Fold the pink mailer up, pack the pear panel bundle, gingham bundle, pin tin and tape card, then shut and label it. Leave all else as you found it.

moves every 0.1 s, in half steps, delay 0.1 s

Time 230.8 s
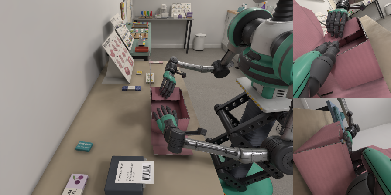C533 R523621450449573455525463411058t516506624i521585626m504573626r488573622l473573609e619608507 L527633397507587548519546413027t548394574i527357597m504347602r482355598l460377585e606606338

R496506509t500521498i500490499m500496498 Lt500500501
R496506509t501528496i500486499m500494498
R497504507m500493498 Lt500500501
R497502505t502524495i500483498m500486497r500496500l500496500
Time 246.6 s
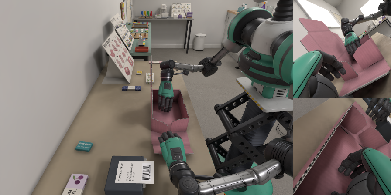C533 R526631436491600499500499400040t515519624i521574625m504574625r487575622l473577609e596603503 L524624362492572569507569428040t515481625i521426625m504426625r487425622l472422609e605602332

Lt500495500i500505500m500505500r500505500l500505500
Lt500495500i500505500m500505500r500505500l500505500
Lt500495500i500505500m500505500r500505500l500505500
Lt500500499i500505500m500505500r500505500l500505500
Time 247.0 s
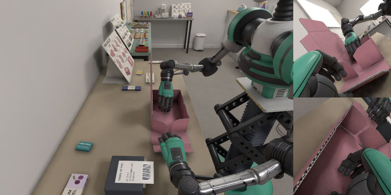C533 R526631436491600499500499400040t515519624i521574625m504574625r487575622l473577609e596603503 L524624362492572569507569428028t515476625i521432625m504432625r487431622l472429609e605602332

Rt502501500 Lt500501500i500505500m500505500r500505500l501505500
Li500505500m500505500r500505500l501506500
Lt500501500i500505500m500505500r500505500l500506500
Ri501508501 Li500505500m500505500r500505500l500505500
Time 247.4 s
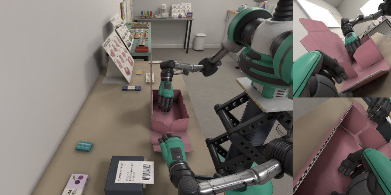C533 R526631436491600499500499400040t515519624i521574625m504574625r487575622l473577609e596603503 L524624362492572569507569428022t515475625i521438625m504438625r487437622l473435609e605602332

Li500505500m500505500r500505500l500505500
Rt502501501 Li500505500m500505500r500505500l500506500
Li500505500m500505500r500505500l500506500
Li500506500m500505500r500506500l500505500
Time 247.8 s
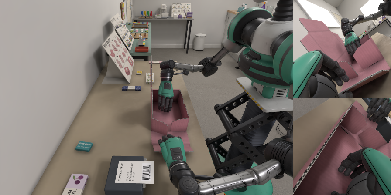C533 R526631436491600499500499400040t515519624i521574625m504574625r487575622l473577609e596603503 L524624362492572569507569428016t515476624i521444626m504445626r487443622l472442609e605602332

Lt501492499i500503499m500501499
Lt500495500i500503500m500502500
Lt500492500
Ri500508501 Lt500494499i500504499m500502500r500504500l500504500
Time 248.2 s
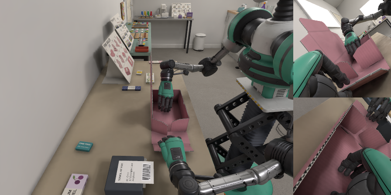C533 R526631436490600500500500400039t515520625i521574625m504574625r487575622l473577609e596603503 L524624362492572569507569428007t515472624i521451625m504448625r487449622l472447609e605602332

Rt502500500 Lt501489497i500507497m500503498
Lt502485495i499510496m500504498
Li499507497r501504498
Lt501484495i499507497m500504499
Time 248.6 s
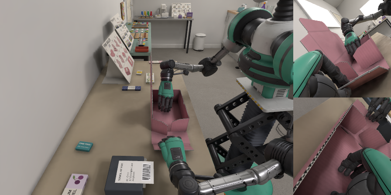C533 R526631436490600500500500400040t515520625i521574625m504574625r487575622l473577609e596603503 L524624362492572569507569428000t515468624i520455624m504453624r487452622l472451609e605602332

hold
Rt502499500 Lt502483495
L496500498501500498500
hold
Ri500508501
L498502499500500500500
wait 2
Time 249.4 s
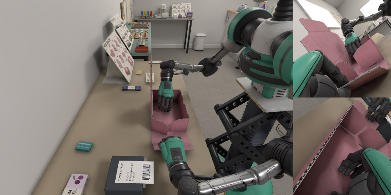C533 R526631436491600499500499400040t515519624i521574625m504574625r487575622l473577609e596603503 L524624362492572569507570429000t515467624i521455624m504453624r487452622l472451609e604602332

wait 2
L497498501498500499500
L496480509486500498500
L496462518471500495500
Ri500509501 L497454525465500495500
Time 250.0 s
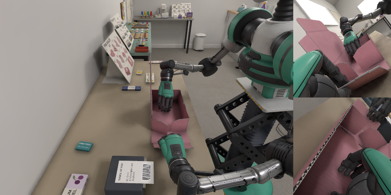C533 R526631436491600499500499400040t515519624i521574625m504574625r487575622l473577609e596603503 L524621363493577564508564424000t515467624i520455624m504453624r487452622l472451609e605601331

L497452530464500496500
L497452534464500496500i500505498m500504498r501503499
L496452540465498495500
L497450545465498495500l501501499
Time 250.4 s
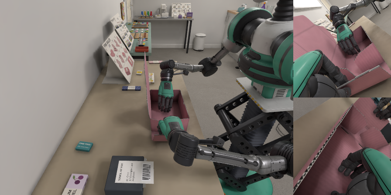C533 R526631436491600499500499400040t515520624i521575625m504574625r487575622l473577609e596603503 L524613369496591541509541409000t515468624i521455624m504453624r487452622l472450610e605599327

Rt500498500 L498450552464498496500
Rt499499500 L497454563466500497500i499503499
Rt498500500i501508502 L495462573466500497500m501502499
L494466579466498497500i499501499r500502499
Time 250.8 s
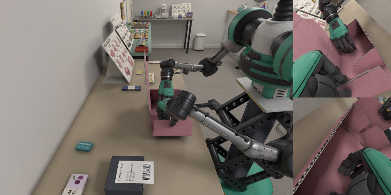C533 R526629435490599496500496400041t516518624i520573624m504574625r487575622l473577609e596603503 L524604380499599515510515402001t514471625i521456623m504454624r488453622l472448610e597594325

L495468577469498496500t503479493l500501500
Rt500501500i500499500 L498490547479500497500i499505497m500499499r500497499l500497500
Rt500506499i500494499m500498499 L497502516t502488496m500500499
Rt501512498i500490498m500496499
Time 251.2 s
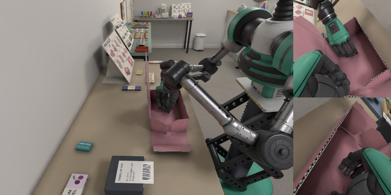C533 R527631436491600498500498400043t515520624i521581626m504574625r487575622l473577609e596603503 L524600392500600496510496401000t515461622i521452624m504453623r488452620l473449609e584590330

Rt502519496i499486498m500495499
Rt502521495i499485498m500496499 L498504499i499506498m500501500l499499500
Rt501512498 L499504488504500500500t501499499i500496501m499492502r499491502l498492502
Rt499484503i500497500m500505501 L499504475509500500500t500518502i501481503m499475504r499477503l497481503
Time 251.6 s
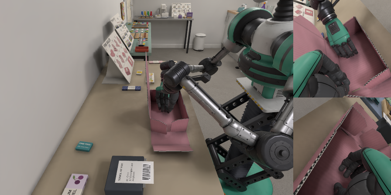C533 R527631435491600498500498400021t517537620i521577625m504569624r487575622l473577609e596603502 L524600391500600497510497401000t515460623i520451625m504453624r488451620l473448609e584590330

Ri501496501 L498506471511500501500t500529502i501469502m499464503r500468501l499472501
Rt499484503 L498504481t500528502i500472501m500475500r501477500
Rt499488502i501495501 Li500484498m501487498l501486498
Rt499490502i500494500 L497502501500500500500i500491498m501495498r500493499l501492498
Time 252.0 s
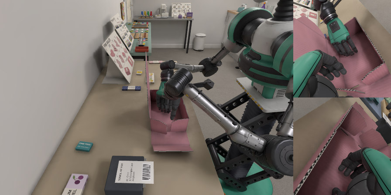C533 R527631435491600498500498400035t516525623i521577626m504574625r487575622l473577609e597603502 L524601387499600503510503401051t515487625i521422627m504420626r488420622l471420611e588591327

Rt499489502
Rt499489502i500493500
R497502501500500500500t499488501
Rt499487501i500493499
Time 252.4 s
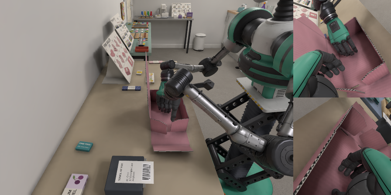C533 R527631435491600498500498400037t515523624i521576626m504575625r487575622l473577609e596603502 L524601387499600503510503401060t515491625i521416625m504416625r488415622l472414609e589591327

Ri500497499
Ri500502499
Ri500504500
Rt500496500 L498500499502496501500t500496500i500504500m500504500r500504500l500505500
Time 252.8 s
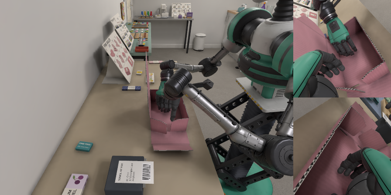C533 R526631435491600498500498400042t514516625i521571625m504575625r487575622l473577609e596603502 L524601387499600503510503401060t515491625i521416625m504416625r488415622l472414609e588591327

R499510502t501497500 L496504498505484504500t500495500i500505500m500505500r500505500l500506500
R501516503t501498500 L493506497506472505500i500505500r500505500l500506500
R501524503t500499501 L493506497508466506500t500496500i500505500m500505500r500505500l500506500
R501528503t501500501 L491508496508466506500t500496500i500505500m500505500r500505500l500506500
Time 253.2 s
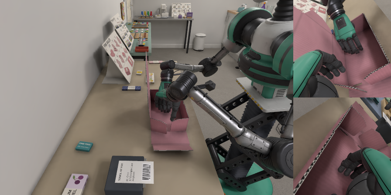C533 R526631435490599498500498400044t514515624i521574625m504575625r487575622l473577609e596603502 L523601386495600507527508404050t515486625i521421625m504421625r488420622l472421609e594593326

Rt501501501 L490510498507466508500t500496500i500505500m500505500r500505500l500506500
Rt501502501 L487508499507466508500t500496500i500505500m500505500r500505500l500506500
Rt502503501 L488508497508466506500t500495500i500505500m500505500r500505500l500506500
Ri500501501 L488508497508466506500t500495499i500505500m500505500r500505500l500505500
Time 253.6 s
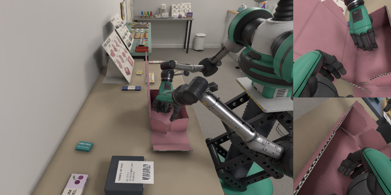C533 R526631435490599499500499400044t514515624i521574625m504575625r487575622l473577609e596603502 L521603386488599510547515413040t515482625i521427625m504427625r488426622l472428609e600596325

Rt502504500 L488508497507466508500t500495499i500505500m500505500r500505500l500505500
L489508499507468508500t500495500i500504500m500505500r500505500l500505500
Rt502505500 L489508499508468506500i500504500m500505500r500505500l500505500
Rt502506500 L490510498508466506500t500497500i500505500m500505500r500505500l500505500
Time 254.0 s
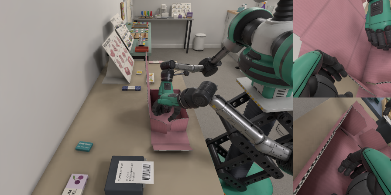C533 R526631435490599499500499400044t514516625i521574626m504575625r487575622l473577609e596603502 L519604385480597513566523429028t515476624i521433625m504433625r488432622l472434609e608599326

L488510497508466506500t500495500m500505500r500505500l500505500
Rt502507500i500501500 L487508499507466508500t500495500i500505500m500505500r500505500l500505500e531524532
Rt503508500 L489508499506466507500t500495500i500505500m500505500r500505500l500505500e530526539
L490510498506466505500t500495500i500505500m500505500r500505500l500505500
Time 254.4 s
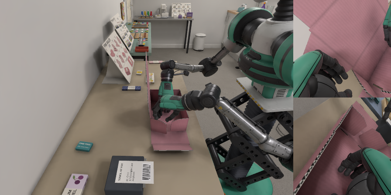C533 R526631435490599499500499400043t514516625i521574626m504575625r487575622l473577609e596603502 L517605385472595513581530449017t515471624i521438625m504440625r488439622l472440609e615604331

Rt503509500 L490510498508466506500t500495500i500505500m500505500r500505500l500505500
L490516498508470506500t500495500i500505500m500505500r500505500l500504500
Rt503509500 L491540500505478504500t500495500i500505500m500505500r500505500
Rt503509500 L494558504503486504500t500495500i500505500m500505500r500505500
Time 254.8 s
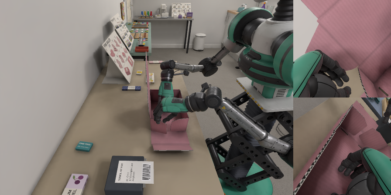C533 R526631435490599499500499400043t514517625i521575625m504575625r487575622l473577609e596603502 L515608384465593511588537471005t515465624i521444626m504446625r488445622l472446609e622608339

Rt503510499 L504558515501492503500t500495500i500505500
L513544528t500495500
Ri499499500 L520524542
Rt503511499 L516510552t501489496i499507497m500503498
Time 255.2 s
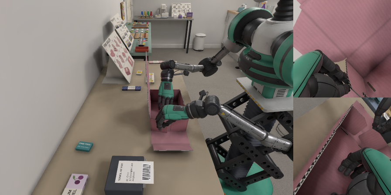C533 R526631435490599499500499400043t514517625i521575625m504575625r487575622l473577609e596603502 L518618388463593510589538476000t515460625i521448626m504450625r488449622l472447609e629610345

L505502555t502481492i499511495m500505497
Ri500498500 L491502556
Rt504512499 L480502552t501488496i499508497m500502499e466508521
L480498537t501498499i499503499m500500501e463502498
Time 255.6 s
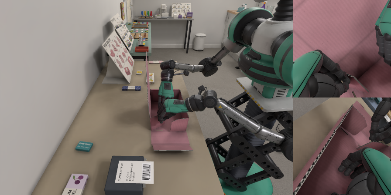C533 R526631435490599499500499400043t514517625i521575625m504575625r487575622l473577609e596603502 L519618400463592510589538476000t515456623i522449625m504451624r488449622l472447609e630612353

L498490499t500499499i499502499
Rt504513499i500497500 L514472467
L515442458m500500499
L506428469
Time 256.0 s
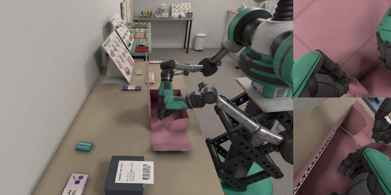C533 R526631435490599499500499400042t515518625i521575625m504575625r487575622l473577609e596603502 L520614399463592510589538476000t515459624i521449625m504451625r488449622l472447609e627612350

Rt504514498i499497500 L499454484
hold
Ri499496500
Rt504514498
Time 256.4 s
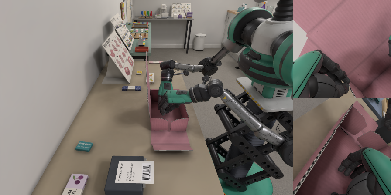C533 R526631435490599499500499400042t515518625i521576626m504575625r487575622l473577609e596603502 L520605396463592510589538476000t515458623i521448625m504450624r488449622l472447609e624611348

Rt505515498
Ri500495499
L495502497
hold
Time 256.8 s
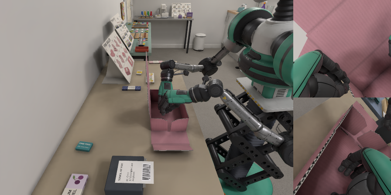C533 R526631436490599499500499400041t515518625i521574625m504575625r487575622l473577609e596603502 L520606396463592510589538476000t515458623i521448625m504450624r488449622l472447609e624611348

hold
Rt504515498i500499500 L498502477501514503500
R503528499 L501500456504528506500t500501500i500499500m500496501r500496500l499497501
Ri500499500 L503498446506534507500t500513501i501488501m500489501r499488501l498489502
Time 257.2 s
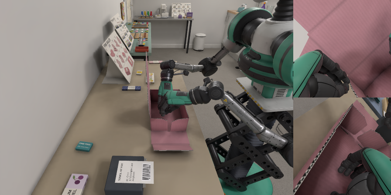C533 R526631436490599499500499400039t515519624i521572625m504575625r487575622l473577609e596603502 L520606393463592513587540470000t515458623i521448625m504450624r488449622l472447609e624610345

R503528499i500499500 L503496446507534508500t500523501i501479501m500478501r500478501l499480501
Ri500500501 L503496446507534508500t500523500i500478500m500477500r500483500l501479499
L502496448507534508500t500514500i499485499r501491499
L501498447507534508500r500493499l501492499
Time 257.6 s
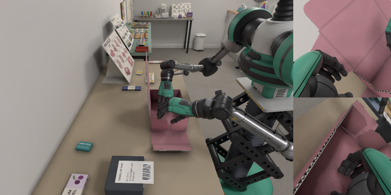C533 R526631436490599499500499400039t515520624i521573625m504575625r487575622l473577609e596603503 L522605382462589526574546451038t515480624i522427626m504427625r487429622l472426610e629600325

Ri500501500 L501500447507532508500
L500502449508532506500r500495500
Rt503512498 L498504453508532506500
Rt503511498 L499508455510534507500
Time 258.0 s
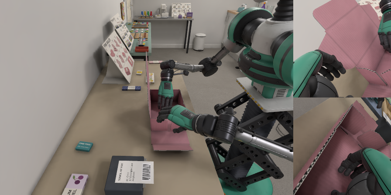C533 R526631436490599499500499400037t515522624i521573625m504575625r487575622l473577609e596603503 L523604371465585539558553438045t515483624i521423625m504423625r488423622l472421609e630589313

Rt503510498i501501500 L500510458511534505500
Rt503509499 L500514458509534504500
Ri501501500 L497516459509534504500
Rt503508499 L496518461510534502500
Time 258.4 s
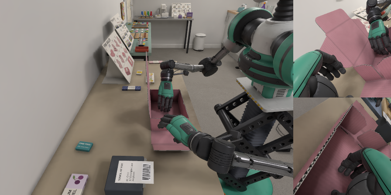C533 R526631436490599499500499400037t515522624i521574625m504575625r487575622l473577609e596603503 L523606363472580553539560430045t515483624i521423625m504423625r488423622l472421609e626592315

Ri500502500 L496520461510534502500
L496520461509532504500
Rt503507500i500502501 L497520463509532504500
L499526469508528502500
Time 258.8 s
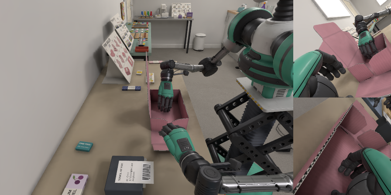C533 R526631436490599499500499400037t515522624i521574625m504575625r487575622l473577609e596603503 L524610355484575564518566427045t515483624i521423625m504423625r488423622l472421609e615592316

Rt503506500 L497534479506524501500
L495548496
Rt503506500i501503501 L497558512500504500500
Rt502505500 L498548528e499510513
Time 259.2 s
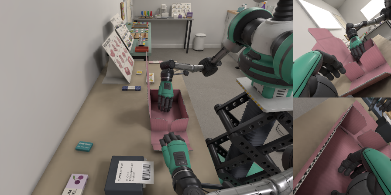C533 R526631436490599499500499400037t515521624i521573625m504575625r487575622l473577609e596603503 L524618352492572569507570429045t515483624i521423625m504423625r488423622l472421609e605592318

Ri501504501 L497530539e502510510
L498518546e508512511
Rt502504500 L501510545e511514510
Ri501505501 L500504529e506508505
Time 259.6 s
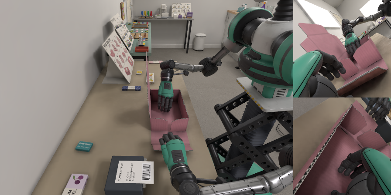C533 R526631436490599499500499400037t516521624i521573625m504575625r487575622l473577609e596603503 L525624361493572569507569428045t515483624i521423625m504423625r488423622l472421609e606595321

Rt502503501
hold
Ri500506501
Rt502502500
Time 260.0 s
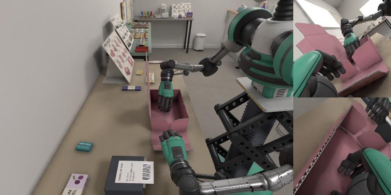C533 R526631436490599499499499400038t515521625i521573626m504575625r487575622l473577609e596603503 L525624363492572569507569428045t515483624i521423625m504423625r488423622l472421609e607595322

hold
Ri500506500 Lt500494500i500505500m500505500r500505500l500504500
Rt502501500
Li500505500m500505500r500505500l500504500
Lt500496500i500505500m500505500r500505500l500504500
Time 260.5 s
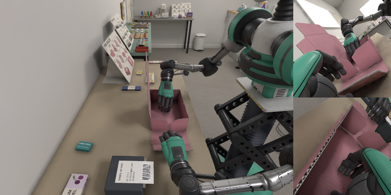C533 R526631436490599499500499400039t515521624i521575625m504575625r487575622l473577609e596603503 L525624363492572569507569428036t515478624i521428625m504428625r488427622l472424609e607596322

Rt502501501 Lt500496500i500505500m500505500r500505500l500505500
Rt502500501 Lt500496500i500505500m500505500r500505500
Lt500496500i500505500m500505500r500505500l500505500
Lt500496500i500505500m500505500r500505500l500505500
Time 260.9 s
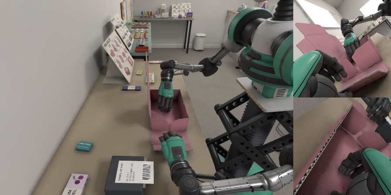C533 R526631436490599499500499400040t515520624i521576625m504575625r487575622l473577609e596603503 L525624363492572569507569428026t515474624i521433625m504433625r488433622l472429609e607596322

Rt502500501i501503501 Lt500495500i500505500m500505500r500505500l500505500
Lt500495500i500505500m500505500r500505500l500506500
Rt502499501 Lt500495500i500505500m500505500r500505500l500506500
Lt500495500i500505500m500505500r500505500l500506500
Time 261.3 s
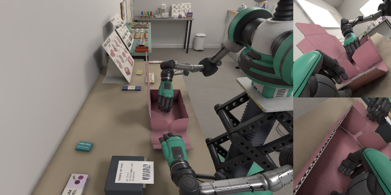C533 R526631436490599499500499400040t515520624i521575626m504575625r487575622l473577609e596603502 L525624363492572569507569428014t515469625i521439626m504440625r488439622l472436609e607595322

Ri500503500 Lt500495500i500505500m500505500r500505500l500506500
Lt500495500i500506500m500505500r500505500l500506500
Lt500495500i500506500m500505500r500505500l500506500
Ri500502500 Lt500494500i500505500m500505500r500505500l500505500
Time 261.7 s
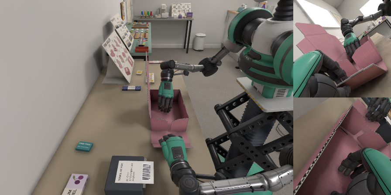C533 R526631436490599499500499400040t515520624i521576625m504575625r487575622l473577609e596603502 L525624363492572569507569428003t515464625i521446626m504446625r488445622l472443610e607595322

Lt500496499i500502499m500501500r500506500l500506500
Rt502499500 Lt501489496i500504498m500501499r500502499
Ri500501500 Lt502482492i499507496m500503497r500504498
Rt502498501i500501501 Lt502480492i500505497l501501499
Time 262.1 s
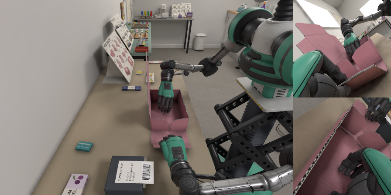C533 R526631436490599499500499400040t515520624i521575625m504575625r487575622l473577609e596603502 L525624363492572569507569428000t515464625i521451625m504448625r487448622l472449610e607595322

Lt502478492i500507497m500505498r500502499l501502499
L497500501501500498500t502479493i500506497r501502499
Ll501501500
Ri501501500 Lm501503499
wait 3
Ri500501500
L497492505492500498500
